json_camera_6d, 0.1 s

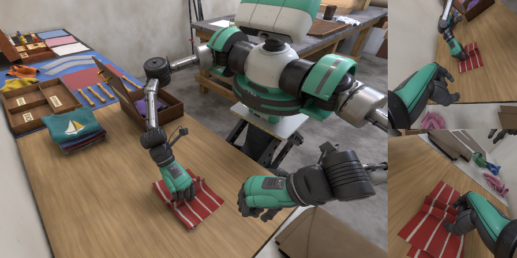R -32 214 729, 4 74 67, 66 48 -57, 22, tips 15 22 124, 16 75 125, 6 44 73, -10 40 65, -21 40 58. L 137 188 495, -7 81 58, 87 33 -36, 19, tips 15 -23 125, 15 -71 126, 7 -44 74, -10 -40 66, -21 -39 59. Base. Camera 641, 0 -78 -63
{"right": {"position": [-0.032, 0.214, 0.729], "rotation": [0.746, -0.471, 0.471, 0.664, 0.480, -0.573], "gripper": 0.022, "thumb": [0.015, 0.022, 0.124], "index": [0.016, 0.075, 0.125], "middle": [0.006, 0.044, 0.073], "ring": [-0.010, 0.040, 0.065], "little": [-0.021, 0.040, 0.058]}, "left": {"position": [0.137, 0.188, 0.495], "rotation": [0.485, -0.482, 0.730, 0.872, 0.331, -0.361], "gripper": 0.019, "thumb": [0.015, -0.023, 0.125], "index": [0.015, -0.071, 0.126], "middle": [0.007, -0.044, 0.074], "ring": [-0.010, -0.040, 0.066], "little": [-0.021, -0.039, 0.059]}, "base": [0.000, 0.000, 0.000]}

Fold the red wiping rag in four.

{"right": {"position": [-0.033, 0.217, 0.733], "rotation": [0.747, -0.473, 0.467, 0.664, 0.489, -0.566], "gripper": 0.000, "thumb": [0.017, 0.043, 0.118], "index": [0.018, 0.050, 0.119], "middle": [0.007, 0.044, 0.070], "ring": [-0.010, 0.040, 0.062], "little": [-0.021, 0.040, 0.057]}, "left": {"position": [0.137, 0.188, 0.495], "rotation": [0.485, -0.482, 0.730, 0.872, 0.330, -0.361], "gripper": 0.020, "thumb": [0.015, -0.023, 0.125], "index": [0.015, -0.071, 0.126], "middle": [0.006, -0.044, 0.074], "ring": [-0.010, -0.040, 0.066], "little": [-0.021, -0.039, 0.059]}, "base": [0.000, 0.000, 0.000]}
